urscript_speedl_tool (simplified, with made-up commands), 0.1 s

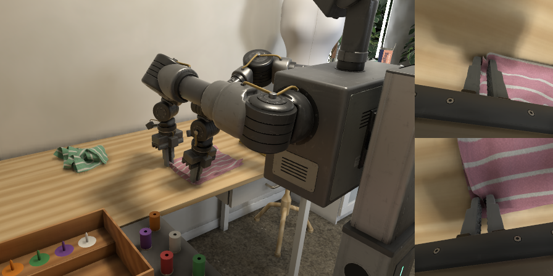R -21 595 1063, -14 97 19, 74 -3 67, 10. L -123 598 1177, 4 100 -1, 74 -3 67, 11. Base. Camera 1392, 1 39 92, 100 -4 0

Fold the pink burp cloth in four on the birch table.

right: speedl(in_tool([-0.004, 0.010, -0.001, 0.00, 0.00, 0.00]), a=5)
right: rq_move(236)
left: speedl(in_tool([0.000, 0.009, 0.004, 0.00, 0.00, 0.00]), a=5)
left: rq_move(237)
set_base([0.000, 0.000, 0.00])
